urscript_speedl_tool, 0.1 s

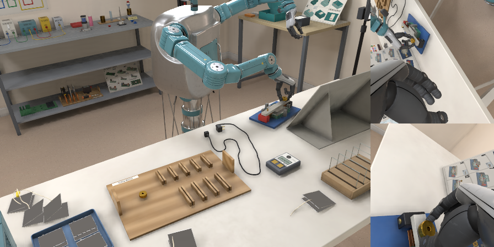R 442 715 1441, 0 100 0, 100 0 -3, 10, tips 11 29 124, 18 65 125, 7 45 70. L 603 514 1810, 68 73 -6, 46 -36 81, 22, tips 15 -28 124, 24 -65 125, 7 -66 125. Base. Camera 785, -3 50 87, 100 6 0

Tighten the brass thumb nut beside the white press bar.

speedl(in_tool([0.000, 0.000, 0.000, 0.00, 0.00, 0.00]), a=5) # right
rq_move(255) # right
set_thumb([-0.002, -0.020, 0.009]) # right
set_index([-0.011, 0.018, 0.012]) # right
set_middle([0.000, 0.000, 0.000]) # right
speedl(in_tool([0.000, 0.000, 0.000, 0.00, 0.00, 0.00]), a=5) # left
rq_move(197) # left
set_thumb([0.000, 0.000, 0.000]) # left
set_index([0.000, 0.000, 0.000]) # left
set_middle([0.000, 0.000, 0.000]) # left
set_base([0.000, 0.000, 0.00])
